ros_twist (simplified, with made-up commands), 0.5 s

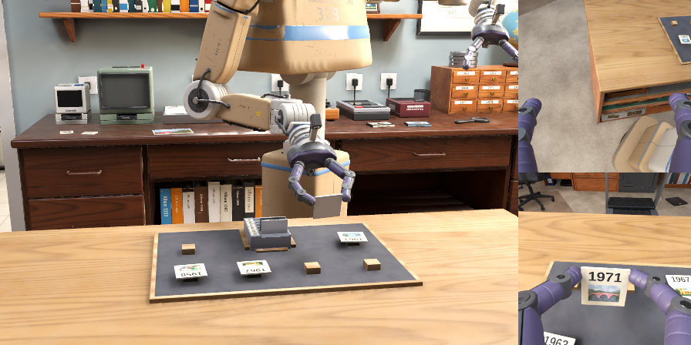R 360 -461 962, 70 -57 -44, -65 -76 -4, 46, tips 0 -31 146, 0 32 147. L 429 188 1152, 40 -62 -68, -78 -62 10, 126, tips 0 75 146, 0 -74 147. Base. Camera 878 -1303 1256, -60 76 -25, 78 62 0

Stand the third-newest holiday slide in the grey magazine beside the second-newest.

right_twist: {linear: {x: -0.228, y: 0.014, z: -0.013}, angular: {x: -0.46, y: -0.41, z: -0.07}}
right_gripper: {position: 0.031}
right_thumb: {thumb_x: 0.000, thumb_y: 0.000, thumb_z: 0.000}
right_index: {index_x: 0.000, index_y: 0.000, index_z: 0.000}
left_twist: {linear: {x: -0.001, y: 0.000, z: 0.001}, angular: {x: 0.00, y: 0.00, z: 0.00}}
left_gripper: {position: 0.126}
left_thumb: {thumb_x: 0.000, thumb_y: 0.000, thumb_z: 0.000}
left_index: {index_x: 0.000, index_y: 0.000, index_z: 0.000}
cmd_vel: {linear: {x: 0.000, y: 0.000}, angular: {z: 0.000}}
